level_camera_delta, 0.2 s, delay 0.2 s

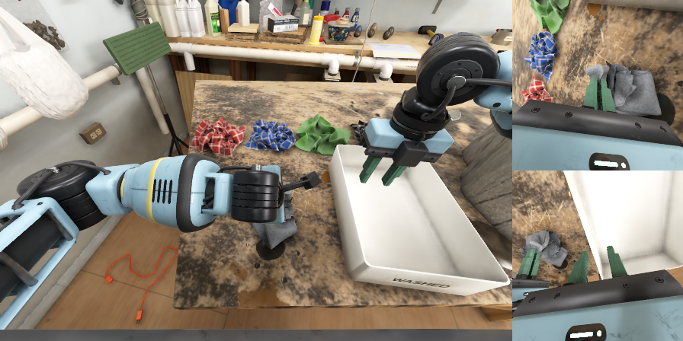R 247 300 260, -1 100 0, 99 1 -17, 34. L 57 394 289, 28 77 58, 7 58 -81, 5. Base. Head 0 47. Camera 483, 0 73 68, 100 0 0

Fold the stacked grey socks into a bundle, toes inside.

R500500500 L499515469518494502499 B500500500 E500501
